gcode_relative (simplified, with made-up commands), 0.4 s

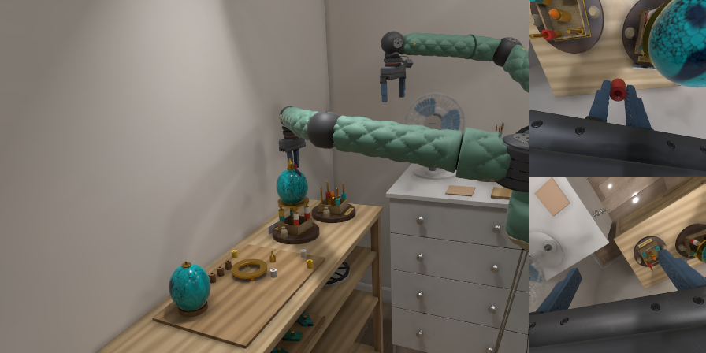R 726 -145 1329, 0 0 -100, 0 100 0, 110. L 1014 156 1077, 0 0 -100, 1 100 0, 21. Base. Camera -372 1497 1644, 73 -62 -30, -67 -74 -9

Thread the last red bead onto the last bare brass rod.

T1 G91 G1 X-0.1 Y-0.5 Z0.0
T2 G91 G1 X-26.7 Y-71.8 Z-49.3 A0.0 B0.0 C0.0 S15.2
